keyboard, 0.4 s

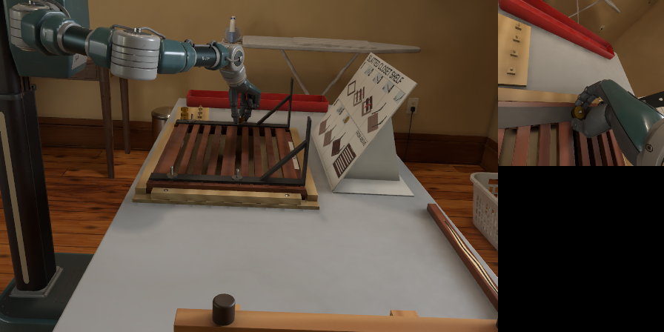R -8 404 1374, 0 100 0, 50 0 86, 24, tips 15 27 124, 24 66 125, 6 65 126, -10 40 66, -22 39 59. Base. Camera 464, 2 38 93, 100 -5 0

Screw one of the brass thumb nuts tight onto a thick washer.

> a1 s1 e19 j1 x20 thumb 1 12 -5 index -1 -5 -2 middle 0 -6 -4 ring 0 0 -2 little 1 0 -2
